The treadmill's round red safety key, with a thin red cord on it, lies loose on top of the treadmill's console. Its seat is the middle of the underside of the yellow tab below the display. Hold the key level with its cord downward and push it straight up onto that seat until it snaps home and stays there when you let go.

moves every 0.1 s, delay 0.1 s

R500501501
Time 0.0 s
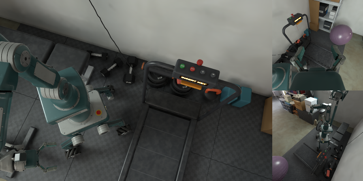C571 R430688250593533513517490402070

B500499505
R500501500 B499496518
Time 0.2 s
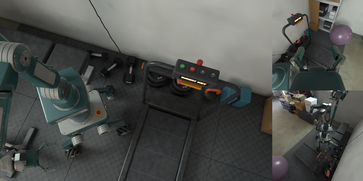C571 R430687250593533514518490402070

B498493535
B497490550
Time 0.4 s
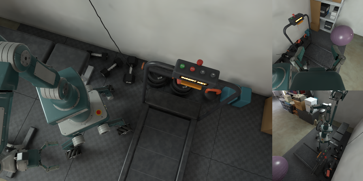C571 R433687251593533517521490403070

B497488560
B497486566
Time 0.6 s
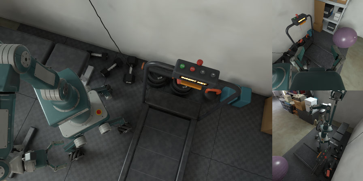C571 R439687252591533524529490405070

B497487564
B497489557
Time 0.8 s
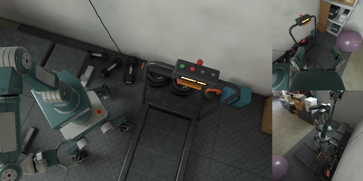C571 R450688254588533535540490409070

B498492544
B499495528
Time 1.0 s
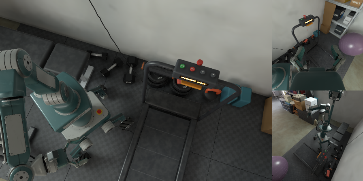C571 R454688256585533540545491411070

hold
B500500502
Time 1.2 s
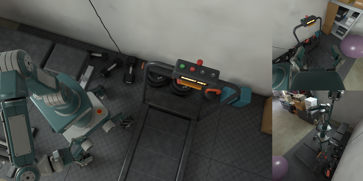C571 R457688257584533543548491413070

B500500501
B501498504
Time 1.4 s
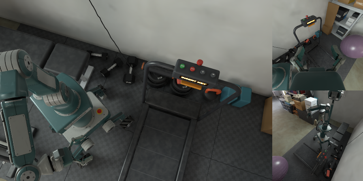C571 R457687257584533543548490413070

B501497506
B501496507
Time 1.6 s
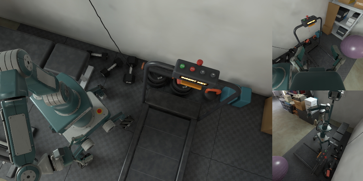C571 R458687258584533544549490413070

B501496509
B502496511
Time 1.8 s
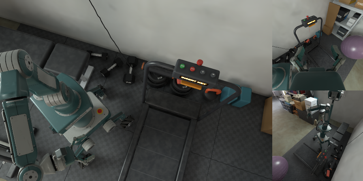C571 R459687258583533545550490414070

B503496512
B503495513
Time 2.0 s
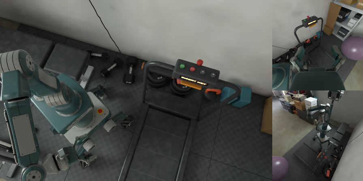C571 R461687259582533546551490415070

B502495515
B502494516
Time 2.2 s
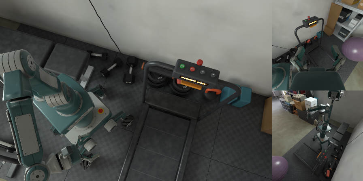C571 R464687260581533548553490416070

B503494516
B503494517
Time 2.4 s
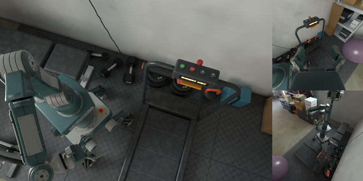C571 R466687261580533550555490417070

B503494517
B503493517
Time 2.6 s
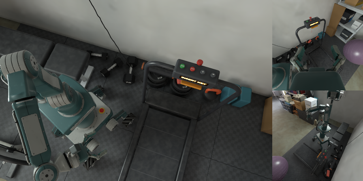C571 R469687262579533552557490419070

B503493518
B503493518
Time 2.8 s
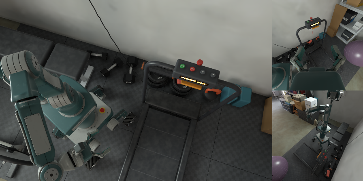C571 R473687264577533554560490421070

B503494518
B503494517
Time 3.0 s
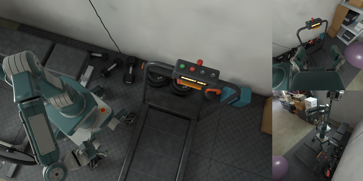C571 R476687265576533556562490422070

B503494517
B503494516
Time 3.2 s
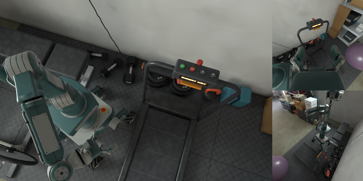C571 R478687266575533558563490423070

B503494515
B502495514
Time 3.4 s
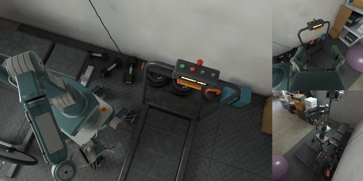C571 R481687268573533559565490425070

B502495513
B502496512
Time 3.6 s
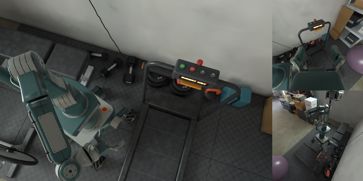C571 R483688269572533561567490426070

B502496510
B501497509
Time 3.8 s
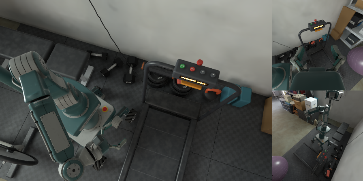C571 R485687271571533562568490428070

B501497507
B501498506
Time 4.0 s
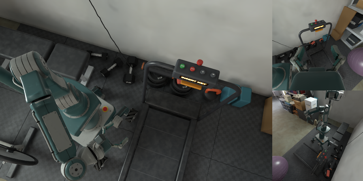C571 R486688271570533563569490428070

B501498504
B501499502
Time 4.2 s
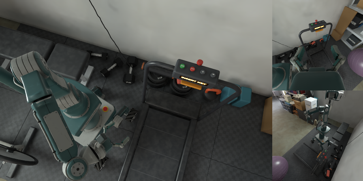C571 R487687272570533564570490429070

hold
hold
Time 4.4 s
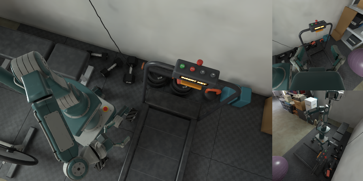C571 R488688272570533564570490429070

hold
hold
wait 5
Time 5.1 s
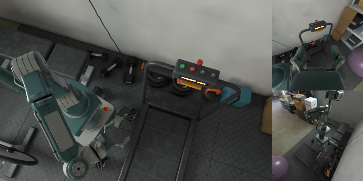C571 R488687272570533564570490429070

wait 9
R506505509498503501500
R514509519497507502500
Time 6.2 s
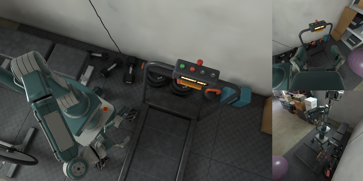C571 R489688273570534562569490428070

R521513529495509502500
R525516534494510502496
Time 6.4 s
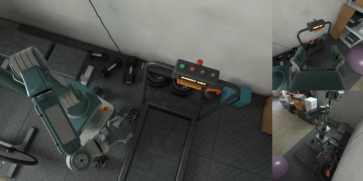C571 R492690277573536558565489425070

R528518538494511503500
R529518540494510502497
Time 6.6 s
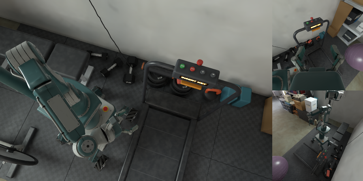C571 R499694287577541549558487420066

R529519540495509502500
R529520540495508502500
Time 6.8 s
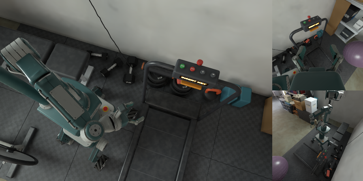C571 R506698296579544542553484417064

R530520540495507501500
R530520540496507501497
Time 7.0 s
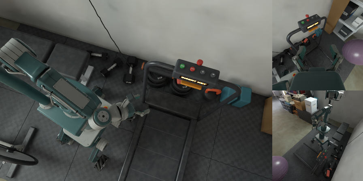C571 R513702304581546537549482415064

R530520540496507501500
R530519540496507500500
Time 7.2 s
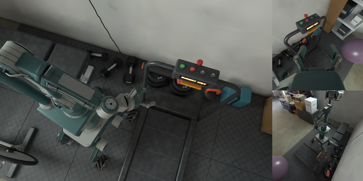C571 R517705311582548533546480413061

R530519540496507500500
R530518540496507500497
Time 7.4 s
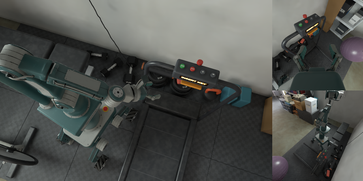C571 R524708320583549527542478412061

R530518540495508500500
R531518540495509499500
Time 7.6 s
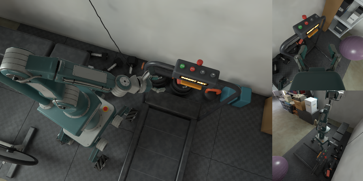C571 R532712330584551519535474410058

R531519540495510497500
R531520540494510496497
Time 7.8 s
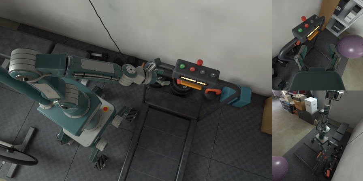C571 R537714337585550513530471409058

R531522539493511496500
R530522539493512495500
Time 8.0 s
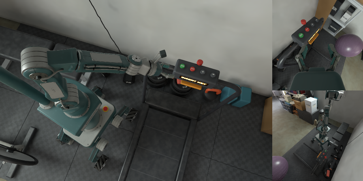C571 R546719348588548501520465409055

R529520539494513493500
R529517538494514492497
